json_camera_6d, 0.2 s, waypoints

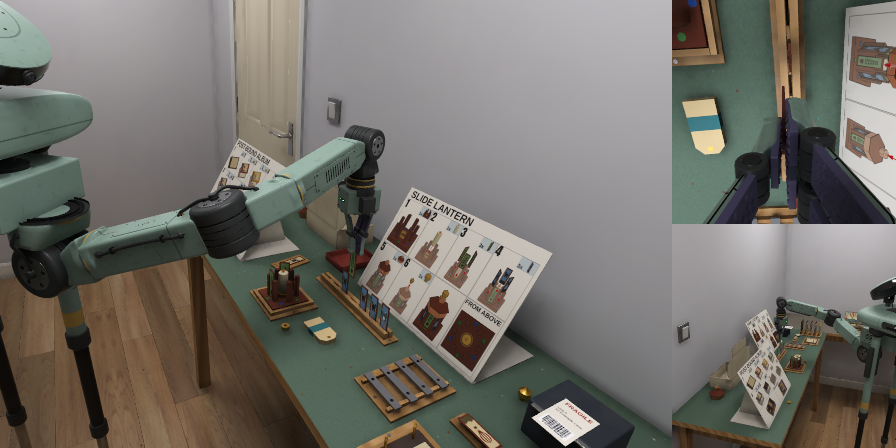R 44 52 1027, -7 92 38, 89 -12 44, 1. Base. Camera 1438, 6 -92 -39
{"arm": {"position": [0.044, 0.052, 1.027], "rotation": [-0.455, -0.371, 0.810, 0.888, -0.120, 0.444], "gripper": 0.001}, "base": [0.000, 0.000, 0.000]}

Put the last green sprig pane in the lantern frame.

{"arm": {"position": [0.015, 0.038, 1.021], "rotation": [-0.253, -0.372, 0.893, 0.964, -0.017, 0.266], "gripper": 0.000}, "base": [0.000, 0.000, 0.000]}
